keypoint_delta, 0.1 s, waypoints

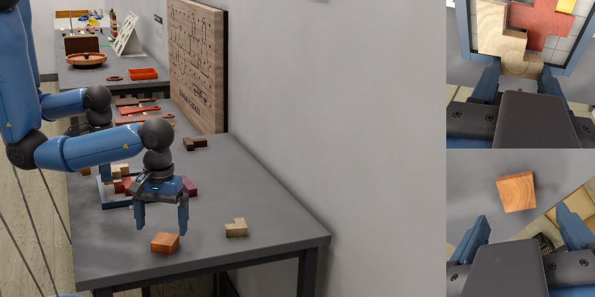R -142 582 1005, 0 100 0, 97 0 -26, 94. L -341 585 1311, 0 100 0, 32 0 -95, 52. Base. Camera 653, 0 36 93, 100 0 0

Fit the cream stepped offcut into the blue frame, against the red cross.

R500501500524501494476501506 L500501500497500509503500491 B500500500
